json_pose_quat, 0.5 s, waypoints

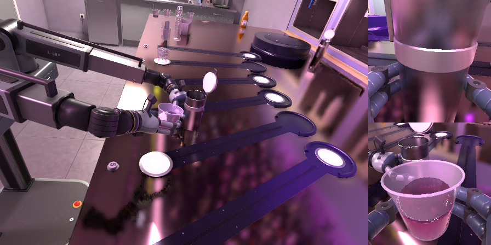R 679 -174 134, 65 65 -40, 71 -70 0, 61, tips 0 -44 145, 12 36 147, -12 33 146. L 787 -7 59, 49 -86 -14, -87 -50 0, 71, tips 0 47 145, 12 -41 147, -12 -41 147. Camera 645 -759 555, 12 80 -58, 99 -6 13
{"right": {"position": [0.679, -0.174, 0.134], "rotation": [0.212, -0.771, -0.322, -0.507], "gripper": 0.061, "thumb": [0.000, -0.044, 0.145], "index": [0.012, 0.036, 0.147], "middle": [-0.012, 0.033, 0.146]}, "left": {"position": [0.787, -0.007, 0.059], "rotation": [0.329, 0.653, -0.379, 0.567], "gripper": 0.071, "thumb": [0.000, 0.047, 0.145], "index": [0.012, -0.041, 0.147], "middle": [-0.012, -0.041, 0.147]}}

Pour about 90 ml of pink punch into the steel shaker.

{"right": {"position": [0.718, -0.093, 0.164], "rotation": [0.180, -0.816, -0.346, -0.426], "gripper": 0.046, "thumb": [0.000, -0.032, 0.144], "index": [0.012, 0.025, 0.145], "middle": [-0.012, 0.025, 0.144]}, "left": {"position": [0.786, -0.006, 0.059], "gripper": 0.056, "thumb": [0.000, 0.035, 0.145], "index": [0.012, -0.031, 0.146], "middle": [-0.012, -0.032, 0.146]}}
